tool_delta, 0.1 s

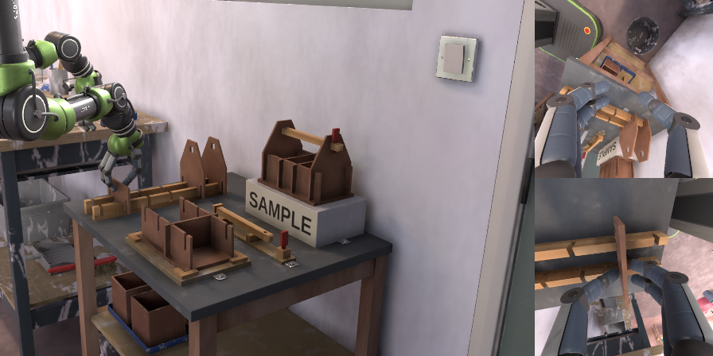R -367 477 1417, -22 97 4, -77 -15 -62, 14, tips 0 -15 146, 12 16 147, -12 17 146. L -479 370 1634, 16 98 -7, 41 0 91, 40, tips 0 29 145, 12 -28 147, -12 -28 147. Base. Camera 553, 1 30 95, 100 -3 0

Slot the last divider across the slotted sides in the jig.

R501499504500500500491t500506500i500495500m500496500 L500500500500500500501t500500500i500500500m500500500 B500500500
